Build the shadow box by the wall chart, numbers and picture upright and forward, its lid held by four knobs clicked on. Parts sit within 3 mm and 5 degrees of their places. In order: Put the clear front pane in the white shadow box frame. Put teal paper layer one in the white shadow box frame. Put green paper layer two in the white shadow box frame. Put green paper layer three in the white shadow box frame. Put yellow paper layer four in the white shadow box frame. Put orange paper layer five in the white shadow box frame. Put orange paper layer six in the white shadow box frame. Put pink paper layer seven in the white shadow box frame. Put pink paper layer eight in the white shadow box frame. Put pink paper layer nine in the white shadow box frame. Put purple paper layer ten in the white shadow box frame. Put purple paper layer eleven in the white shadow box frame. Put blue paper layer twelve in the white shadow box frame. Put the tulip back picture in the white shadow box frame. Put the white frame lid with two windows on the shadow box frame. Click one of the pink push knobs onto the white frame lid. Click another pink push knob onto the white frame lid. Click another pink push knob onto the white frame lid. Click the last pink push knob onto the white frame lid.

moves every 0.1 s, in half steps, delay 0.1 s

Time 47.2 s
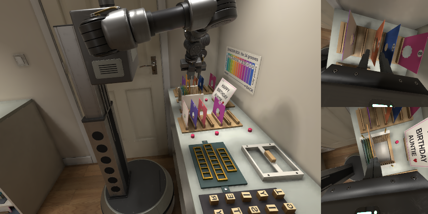C528 R534581481500590543600500501000e541495394 L556599536499592539600500502021e534492544

R500554493
R501556497502500499500
R500550500
R498540501
R500524500
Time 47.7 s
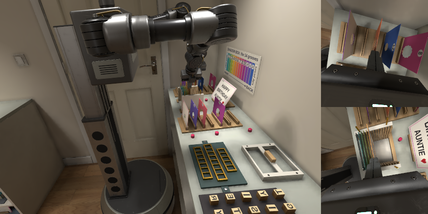C528 R534594479500589547600499502000e542508390 L556599536499592539600500502000e534492544

R499512498500500500515
hold
hold
R500500500
hold
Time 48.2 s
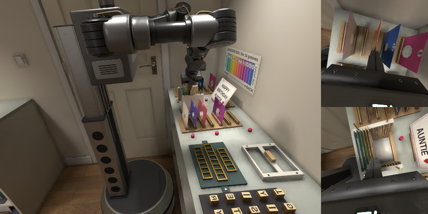C528 R534597479500588547600499502000e542510391 L556599536499592539600500502000e534492544

hold
hold
hold
R499484498500500500517 L500482500
R502468492 L500462500
R505466464 L500438500
